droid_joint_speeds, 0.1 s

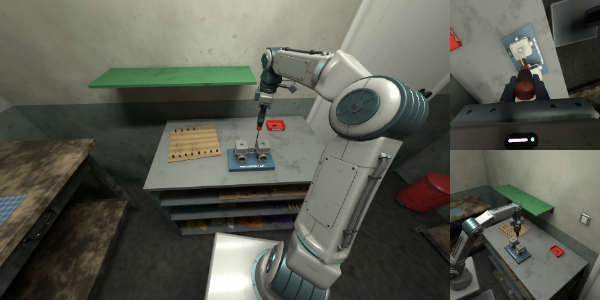R joints 24 28 47 79 -19 82 -58, 581 75 298, 0 2 -100, -99 15 0, 31. Torso joints 509. Camera 3 161 672, 69 9 -72, 13 -99 0

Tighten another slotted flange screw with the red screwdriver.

[0.29, 0.11, 0.49, 0.06, -0.23, 0.04, -1.92, 0.79, -0.003]
